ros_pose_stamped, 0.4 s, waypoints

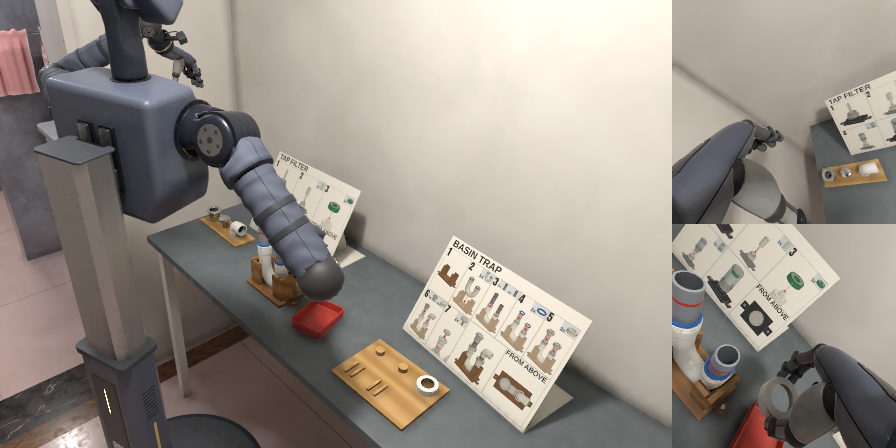R 349 -230 184, -1 0 -100, 100 -3 -1, 46, tips 15 17 124, 23 78 125, 5 78 125, -10 43 56, -22 42 51. L 484 272 546, 0 0 -100, -100 0 0, 96, tips 15 12 123, 21 -106 124, 4 -106 125, -13 -107 122, -28 -104 102. Base. Camera -703 -885 1001, 77 41 -50, 48 -87 3
right_pose: {position: {x: 0.3493, y: -0.2301, z: 0.1839}, orientation: {x: -0.718, y: -0.696, z: 0.001, w: 0.003}}
right_gripper: {position: 0.0463}
right_thumb: {thumb_x: 0.0151, thumb_y: 0.0166, thumb_z: 0.1244}
right_index: {index_x: 0.0233, index_y: 0.0777, index_z: 0.1255}
right_middle: {middle_x: 0.0054, middle_y: 0.0781, middle_z: 0.1251}
right_ring: {ring_x: -0.0100, ring_y: 0.0432, ring_z: 0.0558}
right_little: {little_x: -0.0219, little_y: 0.0423, little_z: 0.0513}
left_pose: {position: {x: 0.4843, y: 0.2723, z: 0.5456}, orientation: {x: -0.707, y: 0.707, z: 0.000, w: 0.000}}
left_gripper: {position: 0.0960}
left_thumb: {thumb_x: 0.0151, thumb_y: 0.0120, thumb_z: 0.1231}
left_index: {index_x: 0.0211, index_y: -0.1057, index_z: 0.1242}
left_middle: {middle_x: 0.0040, middle_y: -0.1062, middle_z: 0.1253}
left_ring: {ring_x: -0.0125, ring_y: -0.1069, ring_z: 0.1215}
left_little: {little_x: -0.0281, little_y: -0.1044, little_z: 0.1022}
base: {forward: 0.0000, left: 0.0000, turn_left: 0.000}

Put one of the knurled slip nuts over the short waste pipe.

right_pose: {position: {x: 0.3676, y: -0.1479, z: 0.2106}, orientation: {x: -0.604, y: -0.797, z: 0.000, w: 0.003}}
right_gripper: {position: 0.0316}
right_thumb: {thumb_x: 0.0172, thumb_y: 0.0458, thumb_z: 0.1172}
right_index: {index_x: 0.0220, index_y: 0.0634, index_z: 0.1233}
right_middle: {middle_x: 0.0054, middle_y: 0.0628, middle_z: 0.1211}
right_ring: {ring_x: -0.0101, ring_y: 0.0435, ring_z: 0.0557}
right_little: {little_x: -0.0216, little_y: 0.0422, little_z: 0.0512}
left_pose: {position: {x: 0.4843, y: 0.2723, z: 0.5455}, orientation: {x: -0.707, y: 0.707, z: 0.000, w: 0.000}}
base: {forward: -0.0001, left: 0.0000, turn_left: 0.000}
